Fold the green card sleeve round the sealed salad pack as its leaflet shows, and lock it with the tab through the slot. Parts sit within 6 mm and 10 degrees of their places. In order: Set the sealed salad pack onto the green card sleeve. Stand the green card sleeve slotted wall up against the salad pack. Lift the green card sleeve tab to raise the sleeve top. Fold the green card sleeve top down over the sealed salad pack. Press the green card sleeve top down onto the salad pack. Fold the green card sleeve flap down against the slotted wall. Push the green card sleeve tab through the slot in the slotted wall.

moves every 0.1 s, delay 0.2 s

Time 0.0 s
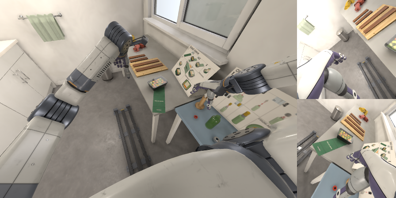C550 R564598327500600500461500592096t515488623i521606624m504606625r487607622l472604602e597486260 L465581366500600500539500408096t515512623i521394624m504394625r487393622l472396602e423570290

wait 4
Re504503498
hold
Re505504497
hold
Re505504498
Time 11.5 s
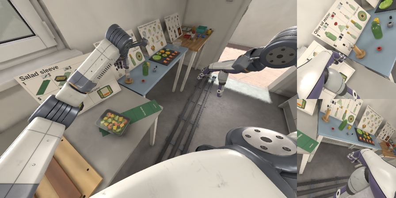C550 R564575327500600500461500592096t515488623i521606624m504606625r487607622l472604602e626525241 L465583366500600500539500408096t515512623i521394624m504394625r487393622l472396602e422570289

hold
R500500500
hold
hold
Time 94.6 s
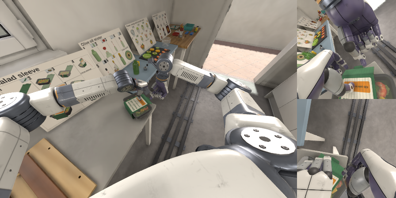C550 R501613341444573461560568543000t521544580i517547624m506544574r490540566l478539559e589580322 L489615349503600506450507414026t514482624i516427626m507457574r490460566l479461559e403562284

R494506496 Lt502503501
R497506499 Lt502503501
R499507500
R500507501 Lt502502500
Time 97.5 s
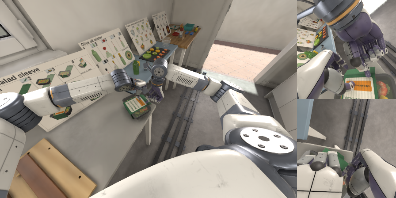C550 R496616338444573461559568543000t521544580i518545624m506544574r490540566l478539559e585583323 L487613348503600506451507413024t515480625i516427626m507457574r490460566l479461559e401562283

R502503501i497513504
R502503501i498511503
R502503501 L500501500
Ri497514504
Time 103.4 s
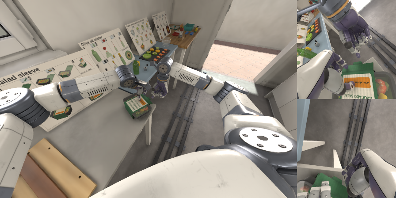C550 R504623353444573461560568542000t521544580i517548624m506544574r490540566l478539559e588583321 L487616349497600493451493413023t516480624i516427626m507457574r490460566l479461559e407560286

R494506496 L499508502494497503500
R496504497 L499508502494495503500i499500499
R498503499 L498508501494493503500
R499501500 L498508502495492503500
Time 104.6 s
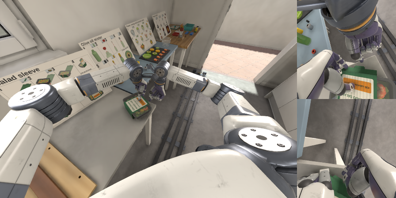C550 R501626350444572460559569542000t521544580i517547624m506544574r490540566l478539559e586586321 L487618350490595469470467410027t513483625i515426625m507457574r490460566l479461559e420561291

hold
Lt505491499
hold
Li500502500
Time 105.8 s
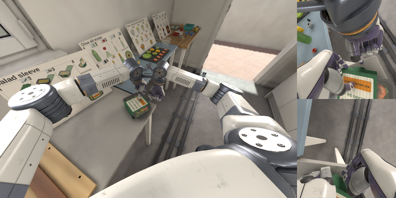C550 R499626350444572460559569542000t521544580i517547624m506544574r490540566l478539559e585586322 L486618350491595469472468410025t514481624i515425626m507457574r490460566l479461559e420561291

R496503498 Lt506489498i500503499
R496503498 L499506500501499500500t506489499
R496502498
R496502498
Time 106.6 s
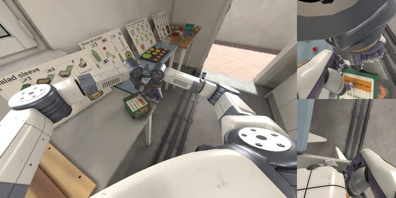C550 R496627347444572460559569542000t521544580i517548624m506544574r490540566l478539559e583587322 L486618350491594468474467409024t515481625i515427625m507457574r490460566l479461559e420561291

R507500506i500499500
R507500506
R505500504 Lt506489499
Ri500501500
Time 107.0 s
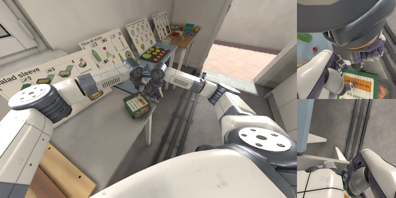C550 R497627348444572460559569542000t521544580i517548624m506544574r490540566l478539559e584587322 L486618350491594468474467409024t515480624i515426625m507457574r490460566l479461559e420561291

Ri500501500
L499507500
hold
R499501501 L500507500501500500500t505489498
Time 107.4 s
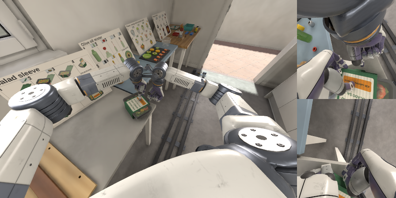C550 R498627349444572460559569542000t521544580i517548624m506544574r490540566l478539559e584587322 L486618350491594468474467409024t515480624i515426625m507457574r490460566l479461559e420561291

R497502499 L500507500501503500500
R495504498 L501507500501505500500
R495504497e499500501 L500507500501504500500i500503500
R495504497e499499501
R496503498
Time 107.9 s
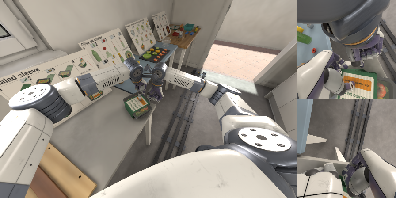C550 R497627348444572460559569542000t521544580i517548624m506544574r490540566l478539559e584587322 L486618351490594469470467410023t516480624i514426625m507457574r490460566l479461559e420561291

R496503499i499503501 Lt503490499i501504499
R497501499 L500507499501501500500
R498499500 Lt502490499
Ri500502501
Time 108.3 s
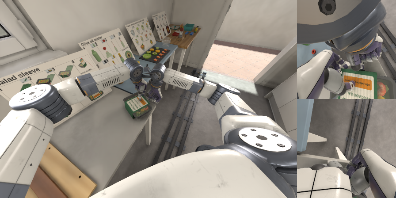C550 R496628347444572460559569542000t521544580i517549625m506544574r490540566l478539559e583587322 L486618351489594469469467411023t517479624i515426626m507457574r490460566l479461559e420561291

Lt502490499
hold
Rt499499500i501495498 Lt501491499
hold
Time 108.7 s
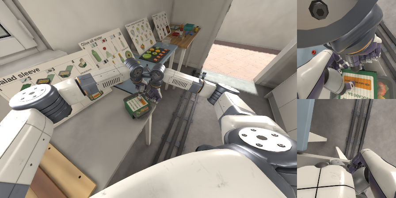C550 R495628347444572460559569542000t521545580i517553626m506544574r490540566l478539559e583587322 L487618350489594469468467411023t516479624i515427625m507457574r490460566l479461559e420561291

R501502501498500503500i500495499 L500507500501501500500i500503500
R502502502496500506500i501493498 L500507500501502500500
R502502502496500505500 L500507499501504499500
Ri500497499 L500507499501507499500t501491499i500502500
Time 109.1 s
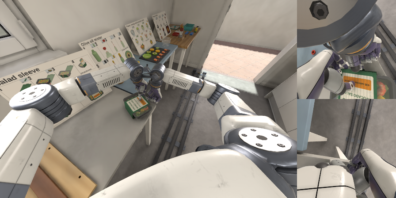C550 R495628347443571459558570541000t521544580i517551625m506544574r490540566l478539559e583587322 L487618350489594469468467411022t516480625i515427625m507457574r490460566l479461559e420561291

R499500500i500497499 L500507499501509500500
R498499500t501500500 L501507499501509500500t500492499
R498499500 L501507499501507500500i500499500
R499498500i500496499 L500507499500506499500i500498500
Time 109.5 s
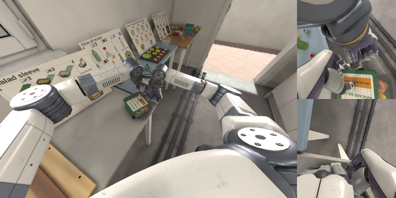C550 R495628347440567457555574539000t520544580i517549625m506544574r490540566l478539559e585588321 L487618350486595470460467414021t517479625i515429625m507457574r490460566l479461559e420561291

hold
Ri501495498 Lt499493498
Ri501494498 L499507500501500500500i500499500
hold
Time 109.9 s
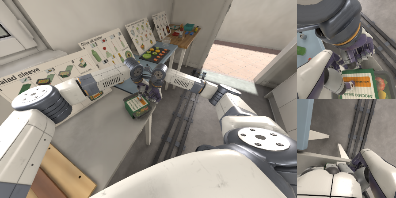C550 R495628346440567457555574539000t521544580i517551625m506544574r490540566l478539559e584588321 L488618350484594471453467418022t516479625i515427625m507457574r490460566l479461559e421562291

Lt499493499
R500500501i501493498 Lt499493499
R501502502i501492497 L497506500501499500500
R502504503i501491497 Lt499494500
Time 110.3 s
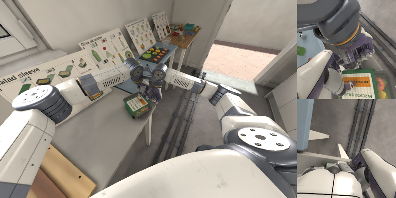C550 R495628346440567457555574539000t521544580i517551625m506544574r490540566l478539559e584588321 L488618350484594471454467418023t516479624i515426625m507457574r490460566l479461559e421562291

R504503504i501493498 L497506501501498500500
R505500504501500499500 L497506501501498499500t499493500
R506498505 L497506500501498499500
R506497505501500499500i501496499 L497506500501498500500t499492499
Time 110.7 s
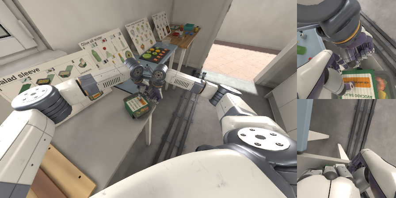C550 R496629347440567457555574539000t521544580i518546624m506544574r490540566l478539559e585588321 L488618350484594471455467417024t515480624i515426625m507457574r490460566l479461559e421562291

R505496505501500499500 L497506500501498500500t499492499
R504496504501500498500i500497499 L497507500501498500500
Ri500499500 Lt499492499
hold
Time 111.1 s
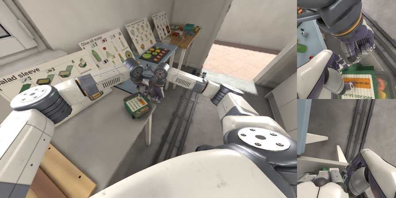C550 R499628349441569458556573540000t521544580i518545623m506544574r490540566l478539559e586587321 L487618350485595471457467416024t515481625i515426625m507457574r490460566l479461559e420562291

Ri500499500 Li499501500
hold
Ri499500500
R502501503i499501500 L497507501500498500500
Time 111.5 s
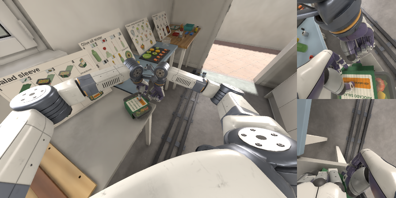C550 R499627349442570459557572540000t521544580i518545624m506544574r490540566l478539559e586586321 L487618350485595471458468415024t515480625i515426625m507457574r490460566l479461559e420562291

R504501504 L496507501500496500500i500502500
R503498504i500501500 L496507501501495500500
R501496502 L496506501501494500500t500492499
R500496501
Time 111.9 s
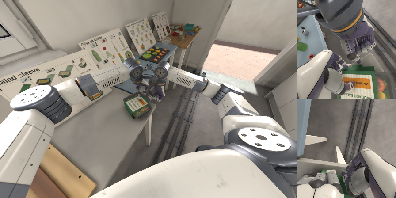C550 R500627350442570459557572540000t521544580i518545623m506544574r490540566l478539559e586586321 L487618350486594470460467415024t514480624i515426625m507457574r490460566l479461559e420562291

hold
Ri499504501
Lt501492499
Ri500502501
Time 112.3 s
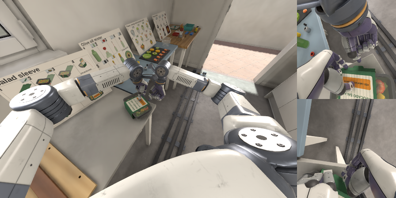C550 R500625350442570459557572540000t521543580i518545624m506544574r490540566l478539559e586585321 L487618350488594470464467413024t514480624i515426626m507457574r490460566l479461559e420562291

R499501500
R497502499
R496503498i499502501 Lt501492499
R495504497
R495504497i500501500
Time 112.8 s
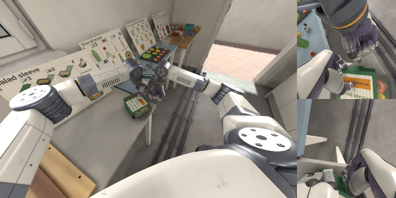C550 R500626350442570459557572540000t521544580i518547624m506544574r490540566l478539559e586585321 L487618350488594470464467413023t514480624i515426626m507457574r490460566l479461559e420562291

R494504497 Li500501499
R494503498 Lt502492499
R494503498i500502501
R495503498i499502501
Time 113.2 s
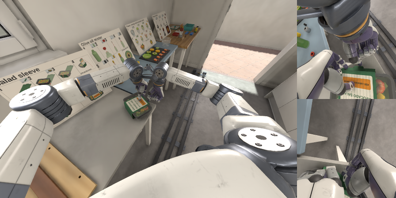C550 R498627348442570458557572540000t521544580i518546624m506544574r490540566l478539559e585586321 L487618350488594470464467413023t515480624i515426625m507457574r490460566l479461559e420562291

R496503497 Li499501500
R496503498i499502501
R497502499 Lt501493499i500500501
hold
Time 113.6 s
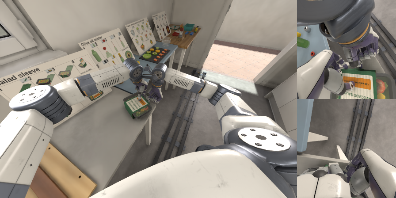C550 R496628347442570459557572540000t521544580i517548624m506544574r490540566l478539559e584587322 L486618350487594470464467413023t515480624i515427625m507457574r490460566l479461559e420562291

hold
hold
R503501503 L498507502502495499500t500496499i500497500
R506502505 L497506504504490499500t500504500i500491500e494500498
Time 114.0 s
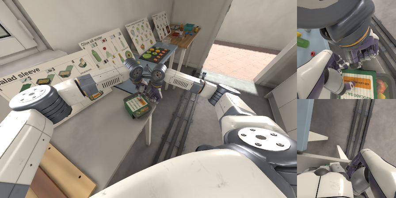C550 R495628347442570459557572540000t521544580i517548625m506544574r490540566l478539559e583588322 L486618350487594470464467413023t516479624i515426626m507457574r490460566l479461559e420561291

R509501507 L496506504504488499500t500505500e495498499
R510500508 L496506504504488499500t500505500
R510498508i500501500 L496505503504488499500t500503500
R509496507 L496505503505488499500t501502500
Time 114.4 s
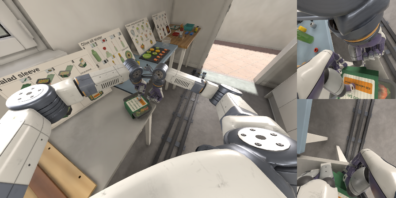C550 R498628348442570458557572540000t521544580i517547624m506544574r490540566l478539559e585587321 L486618351492596472475470408033t515486624i515418626m507457574r490460566l479461559e419561290

R507494505 L497505502503492499500
R505493504i500502501
R503495503i500502501 L499505500501499500500
Lt502498501
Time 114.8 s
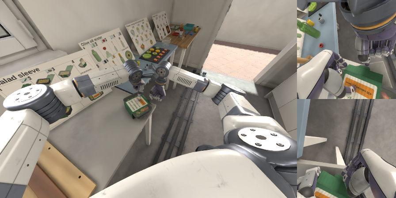C550 R501626351442570458557572540000t521544580i518546624m506544574r490540566l478539559e587586321 L485618352497597474487474404038t514490624i515418626m507457574r490460566l479461559e418560290

Lt502497501
Lt503497501
L500505499t503496501
L500506499500499500500t503496500
L499507500497498500500t503496500
L499508500495496501500t503496500
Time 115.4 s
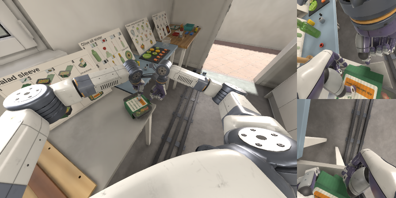C550 R502625351442570458557572540000t521544580i518548625m506544574r490540566l478539559e587585321 L485618353497597474487474404038t514490625i515418626m507457574r490460566l479461559e418560290

L499508501493495501500t503496500
L499509501492494501500
L499508501493495500500
L499507500495496500500
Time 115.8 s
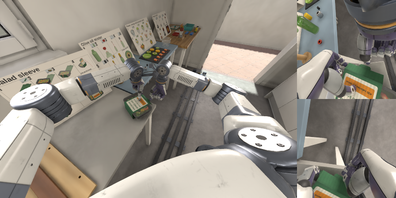C550 R502625351442570458557572540000t521544580i518548625m506544574r490540566l478539559e587585321 L485619353497594466493466406037t515489624i515418626m507457574r490460566l479461559e421561291

hold
Lt502496501
hold
hold
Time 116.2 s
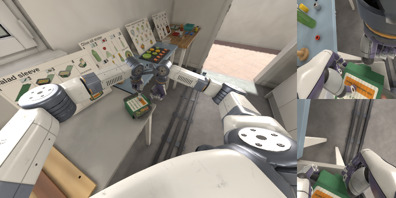C550 R502625351442570458557572540000t521544580i518548625m506544574r490540566l478539559e587585321 L484620353499591459497459409037t515489624i515418626m507457574r490460566l479461559e424561291

L502505498499507501500t501499500
L504506497497512501500t501491499i501509499m500500499r500500499l500500499
L504505497497510500500t501479497i502520497m500500497r500500497l500500498
Lt502466492i503531492l501500497
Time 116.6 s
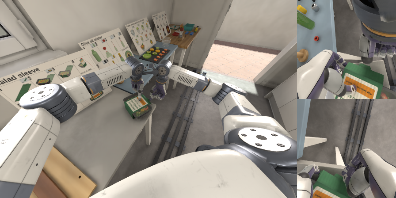C550 R502625351442570458557572540000t521544580i518548625m506544574r490540566l478539559e587585321 L485620352496591458492458410037t515489625i515418626m507457574r490460566l479461559e425561292

Lt499499500i499496501m500500501r500500501l500500501
Lt500501500i499492501l500500502
Li499491501
hold
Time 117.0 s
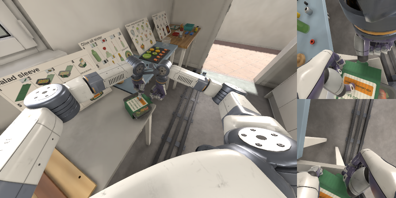C550 R502625351442570458557572540000t521544580i518548625m506544574r490540566l478539559e587585321 L485620352494590456487455411028t514485624i515426625m507457573r490460565l479461558e427562292

Lt502499501i500500499
Li500502500
R502499501499500501500 Lt503498501
R505497504499500502500
R506494505499500503500 Lt503498500
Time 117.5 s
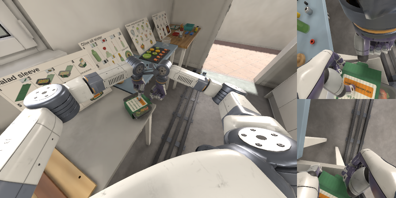C550 R502625351442570458557572540000t521544580i518548625m506544574r490540566l478539559e587585321 L485620352494590456487456411034t513487624i515420625m507457574r490460566l479461559e427562292

R503489503499500502500
R499488499 Lt503497500
R495491496 Lt504497500
R493497496
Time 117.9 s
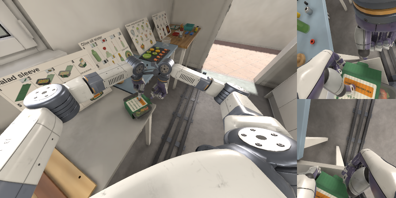C550 R503623352440567457555574539000t521544580i518548625m506544574r490540566l478539559e589584320 L485620352494590456487456411033t514487625i515421626m507457574r490460566l479461559e427562292

R494502497 Lt504497500
R497505498 Lt504497500
R499507499
R499507499 Lt504496500
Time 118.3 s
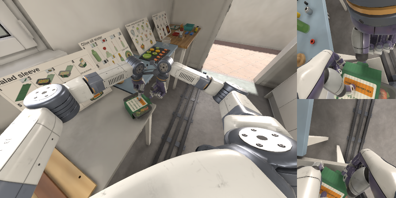C550 R501621351440567457555574539000t521544580i518548625m506544574r490540566l478539559e588584321 L485620352494590456487456411033t514487624i515421626m507457574r490460566l479461559e427562292

R498507499
R498507499
R498506499
R497505498 Lt504496500
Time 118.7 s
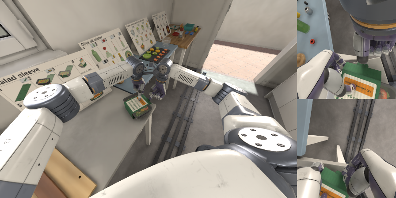C550 R501623350440567457555574539000t521544580i518548625m506544574r490540566l478539559e587585321 L485620352494590456487456411032t515486624i515421626m507457574r490460566l479461559e427562292

R496504497i499501500
R495504497
R495503497
L501505499
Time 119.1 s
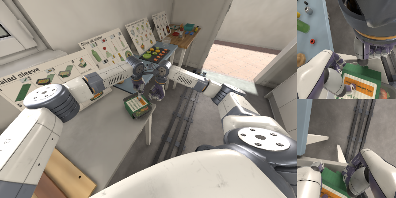C550 R499625349440567457555574539000t521544580i518547624m506544574r490540566l478539559e587586320 L485620352493590456487456411032t515486624i514421626m507457574r490460566l479461559e427562292

R498500499 Li501501499
Ri499503501
Lt503495501
Li501500500
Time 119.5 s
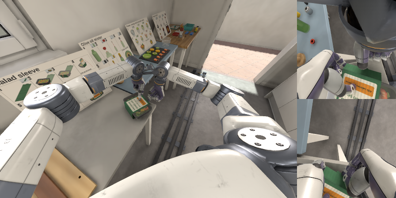C550 R498626349440567457555574539000t521544580i517547624m506544574r490540566l478539559e586587321 L485620352493590456487455411032t516486624i514421625m507457574r490460566l479461559e427562292

R500501500
R500502500 Lt502495500
R499503499 Li501501501
R498504499499500501500
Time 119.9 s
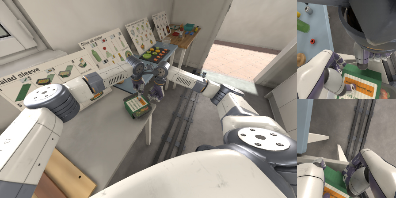C550 R498626349440567457555574539000t521544580i517549625m506544574r490540566l478539559e586587321 L485620352493589456487455411032t516486625i515420625m507457574r490460566l479461559e427562292

R497504498
R497503498499500502500i500499500 Lt502495499
R497501498498500502500
R497500499498500503500 Lt502494499
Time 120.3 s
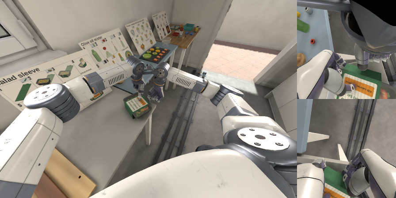C550 R498627348439566457554575538000t521544580i517550625m506544574r490540566l478539559e586587320 L485620352493590456487455411033t515486625i515420626m507457574r490460566l479461559e427562292

R496499499497500504500i500497499 Li501502500
R497499498496500505500
R498499498496500506500e505499498
R499499499495500508500i500496499
